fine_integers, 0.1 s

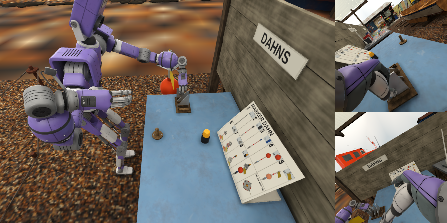R 263 -402 1290, 27 84 -47, 95 -31 0, 96, tips 15 -12 123, 21 106 124, 4 106 125, -13 107 122. L 570 104 876, 1 -8 -100, 1 100 -8, 12, tips 15 -33 124, 24 -59 126, 6 -61 125, -10 -40 66. Base. Camera 443 -885 1658, 2 71 -71, 100 -4 -2
26253,-40221,128979,-18382,-13355,-10992,9600,1497,-1210,12304,2110,10569,12422,396,10635,12531,-1253,10673,12161,57029,10384,87618,144,31318,-1181,1216,1535,-3267,12407,2351,-5905,12562,644,-6060,12502,-1006,-4014,6614,0,0,0

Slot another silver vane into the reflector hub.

26234,-40206,128996,-18382,-13355,-10993,9600,1492,-1200,12307,2112,10562,12425,393,10631,12533,-1256,10666,12164,57028,10390,87621,144,31319,-1182,501,1535,-3564,12407,2351,-5302,12511,644,-5607,12501,-981,-4013,6583,-2,8,0
